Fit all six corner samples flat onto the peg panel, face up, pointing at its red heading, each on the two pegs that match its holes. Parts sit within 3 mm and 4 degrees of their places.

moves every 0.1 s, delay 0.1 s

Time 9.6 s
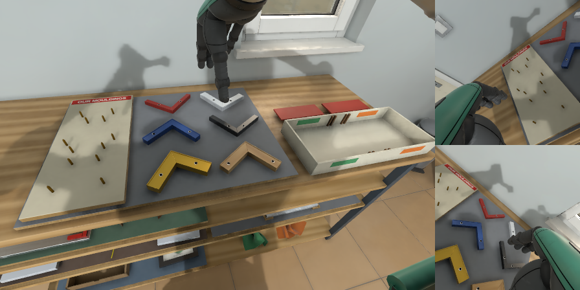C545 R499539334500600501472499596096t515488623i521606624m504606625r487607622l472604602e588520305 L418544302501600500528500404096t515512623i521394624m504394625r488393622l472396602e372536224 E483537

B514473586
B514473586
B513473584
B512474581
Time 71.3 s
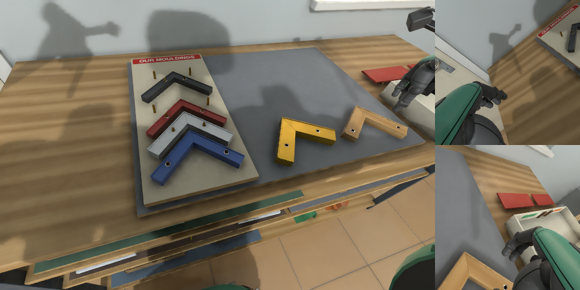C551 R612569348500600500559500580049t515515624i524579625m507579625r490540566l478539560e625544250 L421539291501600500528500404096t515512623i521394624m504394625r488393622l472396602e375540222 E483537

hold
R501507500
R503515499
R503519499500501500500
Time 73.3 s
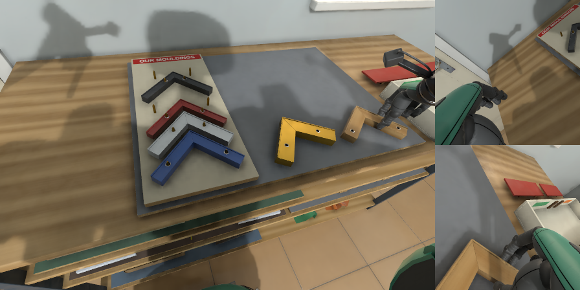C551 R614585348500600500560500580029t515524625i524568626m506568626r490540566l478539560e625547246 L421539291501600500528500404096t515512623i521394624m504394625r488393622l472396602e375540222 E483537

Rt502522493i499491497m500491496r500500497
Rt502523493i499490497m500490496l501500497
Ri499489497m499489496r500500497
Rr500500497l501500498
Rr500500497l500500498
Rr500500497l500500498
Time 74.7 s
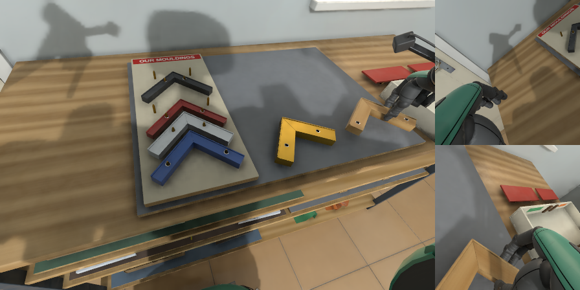C551 R613576348500600500560500580027t515526624i524568625m506568625r490541557l478541552e625545248 L421539291501600500528500404096t515512623i521394624m504394625r488393622l472396602e375540222 E483537

R456482504500498500500
R448488504500498500500
R445494504500498501500
R445498504500498501500
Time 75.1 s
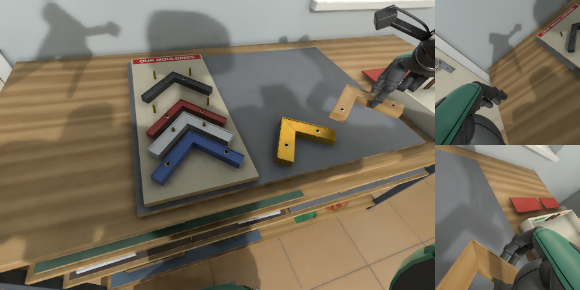C551 R596569349500600500559500581027t515526624i524568625m506568625r490542556l478541551e624539257 L421539291501600500528500404096t515512623i521394624m504394625r488393622l472396602e375541222 E483537

R445500505500498501500
R446501505500498501500
R446500505500498501500e482474537
R446499504500498501500e478471536 Le499498497
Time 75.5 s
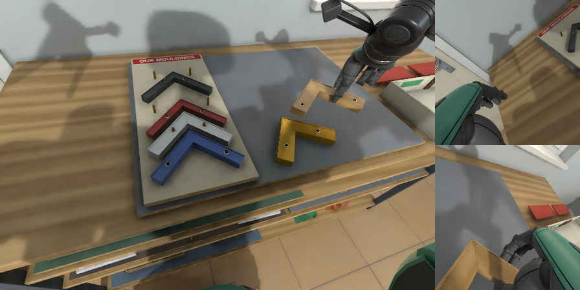C551 R573569352499600500556500583027t515526624i524568625m506568625r490542556l478541551e620529270 L421539291500600500528500404096t515512623i521394624m504394625r488393622l472396602e375540222 E483537

R445499504500497501500
R446500505
R445499505500498501500
R446500504500498501500e463479532
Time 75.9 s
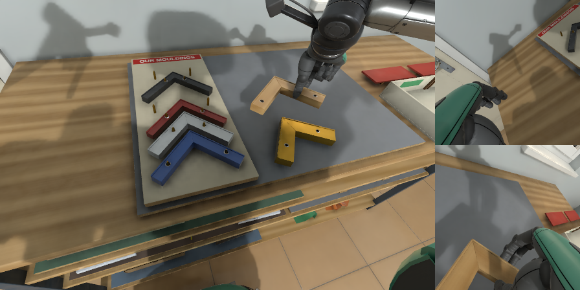C551 R550569354499600500554500584027t515527624i524568625m506568625r490542556l478541551e610518286 L421539291500600500528500404096t515512623i521394624m504394625r488393622l472396602e375540221 E483537

R446500504500498501500e461481529 Le501503503
R446499505500497501500e458484527
R445500505e457490525
R446499505500498501500e455491522
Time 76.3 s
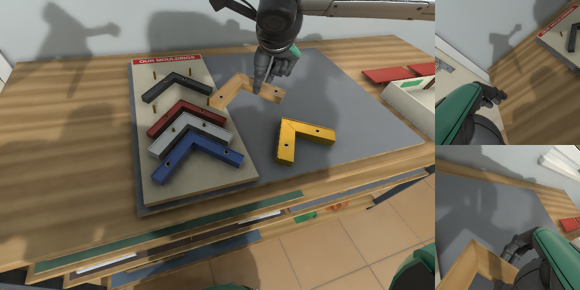C551 R528569356498600500551501586027t515527624i524568625m506568625r490542556l478541551e593510299 L421539291501600500528500404096t515512623i521394624m504394625r488393622l472396602e375541222 E483537

R446500504500498501500e454494519
R447499505501498501500e453496516
R449504504500498501500e455500513
R457505504501498501500
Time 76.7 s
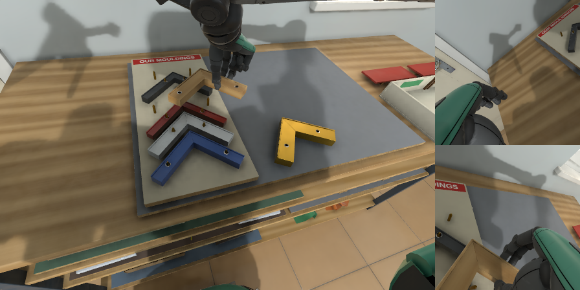C551 R505569358498600500549501587027t515527624i524568625m506568625r490542556l478541551e573508308 L421539291500600500528500404096t515512623i521394624m504394625r488393622l472396602e375541222 E483537

R469507502
R482505501501499501500
R493502501500499501500
R499500500
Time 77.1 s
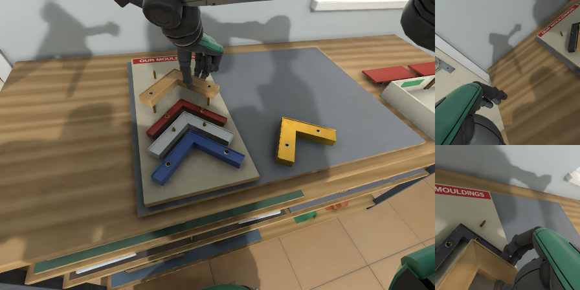C551 R491571360497600500547501588027t515527624i524568625m506568625r490542556l478541551e560509310 L421539291501600500528500404096t515512623i521394624m504394625r488393622l472396602e375541222 E483537

hold
hold
hold
R501499500
hold
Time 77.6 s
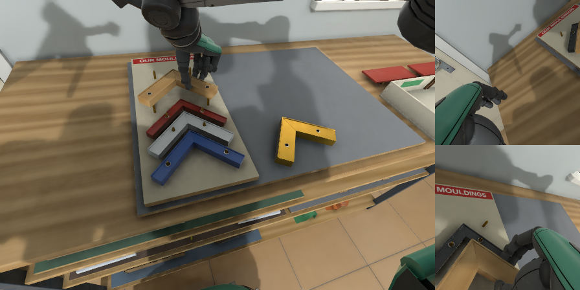C551 R490572360497600500546501589027t515527624i524568625m506568625r490542556l478541551e560509310 L421539291501600500528500404096t515512623i521394624m504394625r488393622l472396602e375541222 E483537

hold
hold
R502501498
R504503497501501500500
R503506498
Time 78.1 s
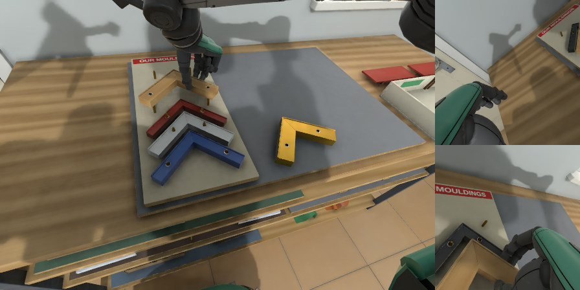C551 R491572359497600500547501589027t515527624i524568625m506568625r490542556l478541551e561509310 L421539291501600500528500404096t515512623i521394624m504394625r488393622l472396602e375541222 E483537

R501507499
R500508500
R500507500
R500504500
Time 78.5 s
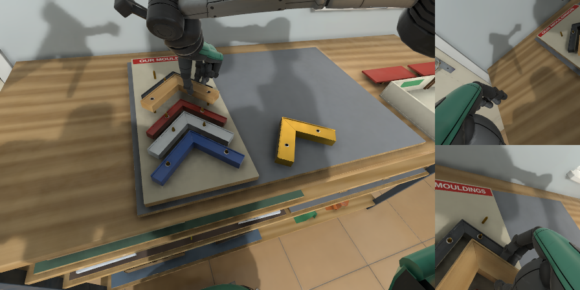C551 R492575359497600501547500588027t515527624i524568625m506568625r490542556l478541551e561510311 L421539291501600500528500404096t515512623i521394624m504394625r488393622l472396602e375541222 E483537

hold
hold
R501505499
R500510499
R500511500
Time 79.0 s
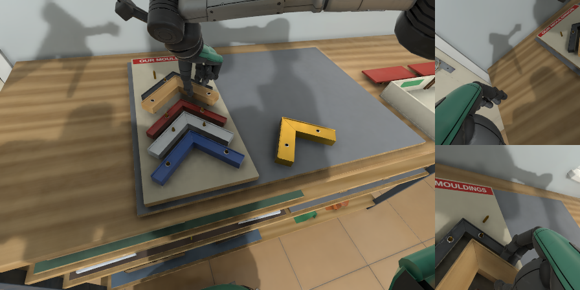C551 R492576359497600501547500588027t515527624i524568625m506568625r490542556l478541551e561511311 L421539291501600500528500404096t515512623i521394624m504394625r488393622l472396602e375541222 E483537

R500508500t501517495i499491498m500492497r500501500
Rt500506499i500497500m500497500
R500501499t500499500i500501500m500501500r500499500
Rt500499500i500502500m500502500r500499500
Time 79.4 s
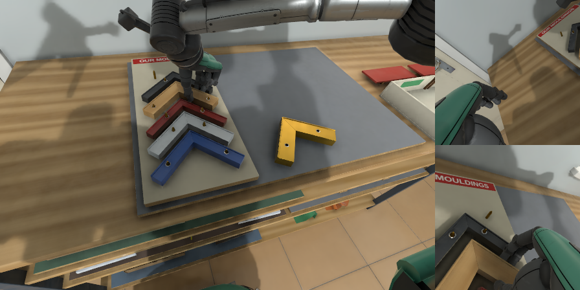C551 R492580359497600501547500588027t515526624i524568625m506568625r490543556l478541551e561513312 L421539291501600500528500404096t515512623i521394624m504394625r488393622l472396602e375541222 E483537

Rt500499500i500502500m500502500
Ri500501500
hold
Ri500499500
Rm500502501
hold
R500501500499500500500t501500499
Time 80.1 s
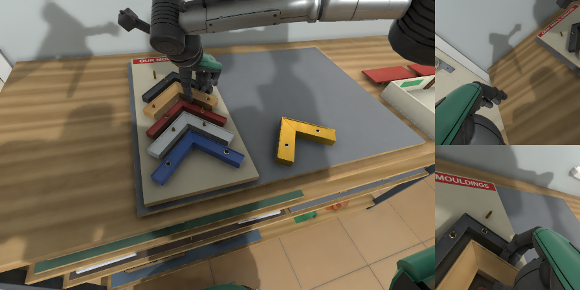C551 R491580359497600502547500588031t515524624i524570625m506570625r490542556l478541551e561513312 L421539291501600500528500404096t515512623i521394624m504394625r488393622l472396602e375541222 E483537

hold
Rm499502500
R501500500
R501493500m499503500
R501485500500500500500t500497500i500503499m500506500e502490497
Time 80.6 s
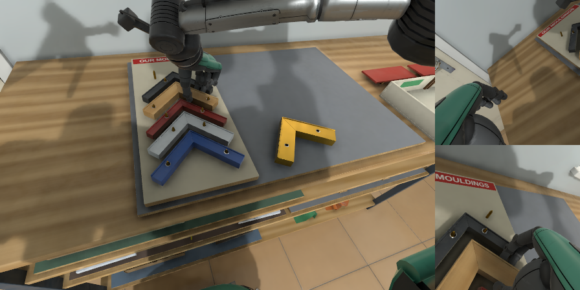C551 R491580359497600501547500588031t516524623i524570625m505570625r490542556l478541551e560513312 L421539291501600500528500404096t515512623i521394624m504394625r488393622l472396602e375541222 E483537

R501477500t499490501i500509500m501510500r500500503l500500503
R504476498t499490501i500510500r500499504l500499503
R512480496500499500500r500499507l501498506
R521489494500498500500i500503500l501499503
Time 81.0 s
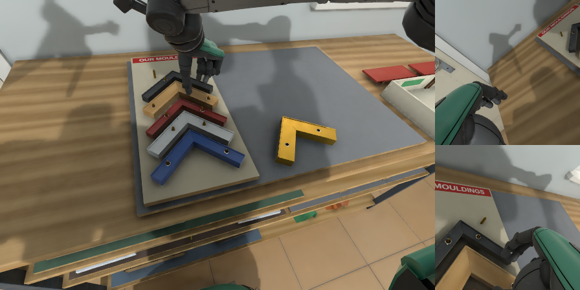C551 R492572359497600501547500588048t515516624i524577625m506580625r490541559l478541553e562508310 L421538290501600500528500404096t515512623i521394624m504394625r488393622l472396602e375541222 E483537

R534495490500497499500r500499504l500500503
R544498486500496499500r500500502l500500502e547498486
R550499484499496499500r500500502e550501482
R550499484499496500500e550504478
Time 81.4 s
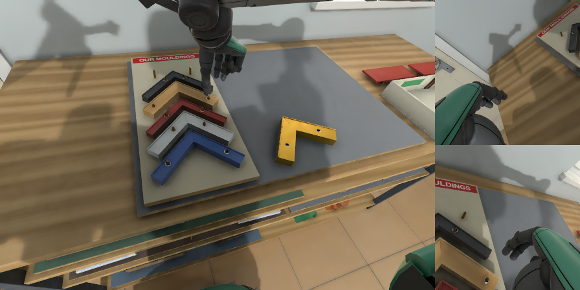C551 R505569355498600501543500590053t515513624i524580625m506581625r490540565l478540558e576508306 L421538291501600500528500404096t515512623i521394624m504394625r488393622l472396602e375541222 E483537

R549501484499496499500l500500501
R549499485500496499500
R549500484500496499500
R549500484499496499500
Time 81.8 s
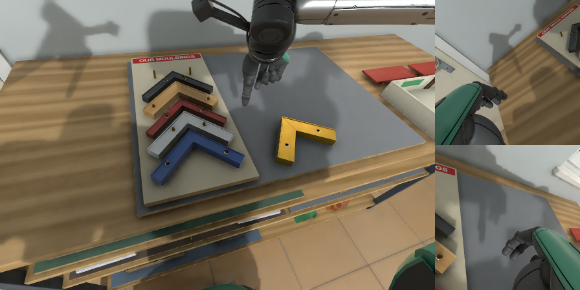C551 R526569348498600501538500592053t515513624i524580625m506581625r490540566l478540559e597511296 L421538291501600500528500404096t515512623i521394624m504394625r488393622l472396602e375541222 E483537

R549503484499496499500
R549507485500496499500
R547511485500497499500
R544513486500497499500
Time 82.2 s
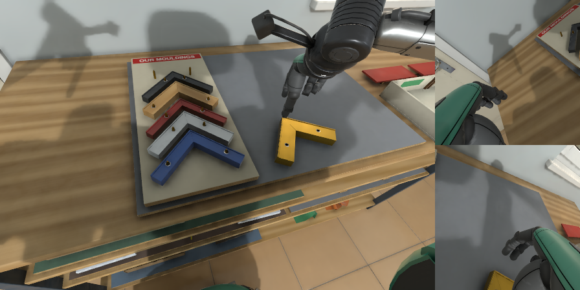C551 R546571341499600500532500595053t515513624i524580625m506581625r490540566l478540559e616523278 L421538291501600500528500404096t515512623i521394624m504394625r488393622l472396602e375541222 E483537

R534512489499497499500
R523509492
R511505497
R503502499500500500500
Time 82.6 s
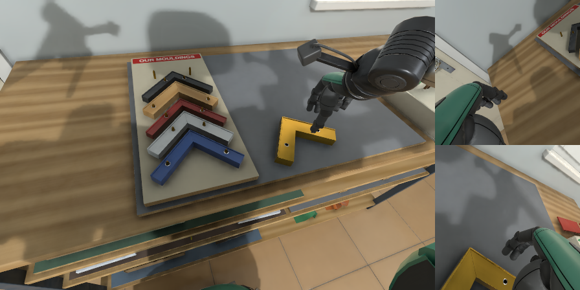C551 R561575336500600500529500596053t515513624i524580625m506581625r490540566l478540559e623535262 L421538291501600500528500404096t515512623i521394624m504394625r488393622l472396602e375541222 E483537

hold
hold
R500507500
R501514500t500501500i500499500m500498500
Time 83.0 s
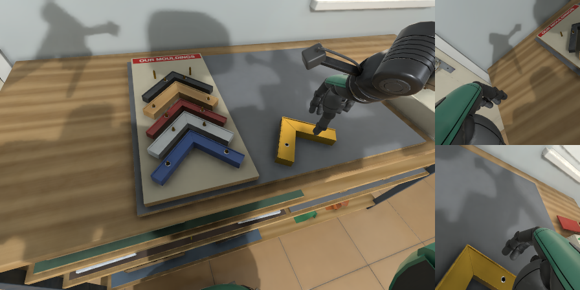C551 R562576336500600500528500596053t515513624i524580625m506581625r490540566l478540559e623536261 L421538291501600500528500404096t515512623i521394624m504394625r488393622l472396602e375541222 E483537

R501516500t501505500i500498500
R500513500t500502500
R500511500t500503500
R500508500t500510499i499495500m500495500r500500498l501500499
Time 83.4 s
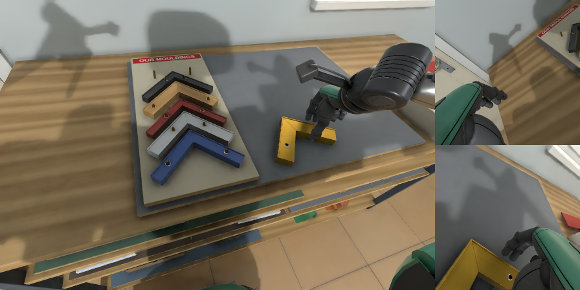C551 R562583336500600500528500596048t515516624i524579625m506579625r490540566l478540559e624536260 L421538291501600500528500404096t515512623i521394624m504394625r488393622l472396602e375541222 E483537

R500504500t500501500i499500500m501500500r499500500l501499500
Rt501508499i500495500m500496500r500500499
R500500500t500496500i501500500m500500501r500500501l500500501
Rt500501500i500498500m500498500
Rt500502500i500495500m500495500
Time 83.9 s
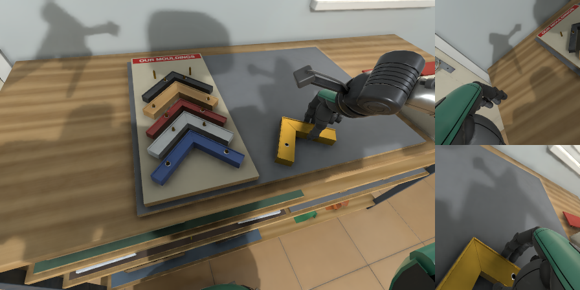C551 R562584336500600500528500596040t515521624i524575625m506576625r490540565l479539559e624536260 L421538291501600500528500404096t515512623i521394624m504394625r488393622l472396602e375541222 E483537

Ri500495500
Rt500503500i500495500m500495500
Rt500498500i500501500m500495500
Rt500504500i500498500m500498500
Rt501513497i499494499m500496498r500500498l500500498
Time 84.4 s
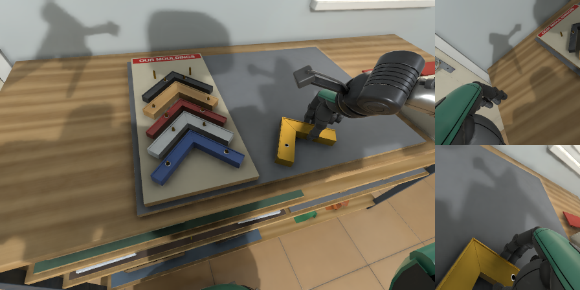C551 R562584336500600500529500596034t515522624i524571625m506571626r490540566l479539560e624536260 L421538291501600500528500404096t515512623i521394624m504394625r488393622l472396602e375541222 E483537

Rt502523494i499490497m500492496r500500497
Rt502522493i499490497m500491496l501500497
Rt502522494i499488497m500489497r500500497
Rr500500497l501501498
Rm499489497r500500497l500500498
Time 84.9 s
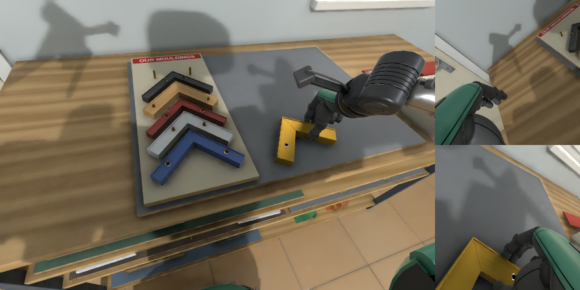C551 R562584336500600500528500596031t516525624i524570625m507570625r490540563l479539557e624536260 L421538291501600500528500404096t515512623i521394624m504394625r488393622l472396602e375541222 E483537

Rr500500497l500500498
R500498500
R500494500r500501497l500501498
R500488500
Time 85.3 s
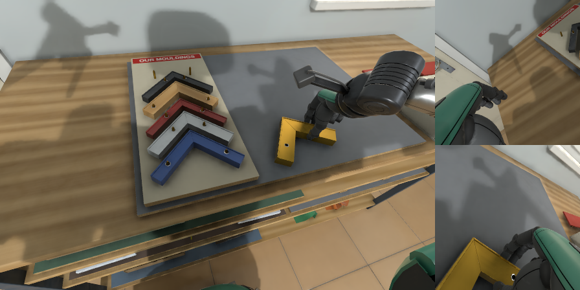C551 R562584336500600500529500596031t516524624i524570625m506570625r490540559l479540554e624536260 L421538291501600500528500404096t515512623i521394624m504394625r488393622l472396602e375541222 E483537

R498480500
R496475502r499501499l500501498
R490475507500501500500
R482477512
